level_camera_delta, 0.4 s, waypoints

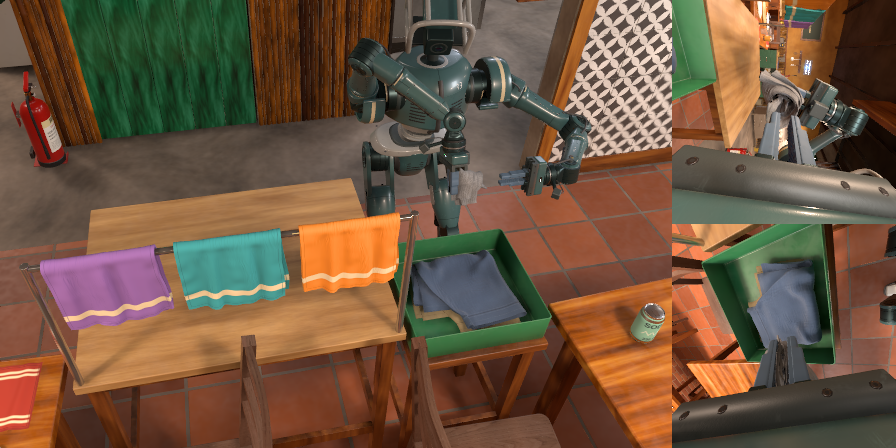R 362 1205 1410, 7 94 -35, -17 35 92, 10. L 516 1192 1443, -98 0 -19, -3 -99 16, 12. Base. Camera 2242, 1 69 72, 100 -1 0

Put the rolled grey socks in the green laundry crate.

R500500500500500500496 L500500500 B506502500
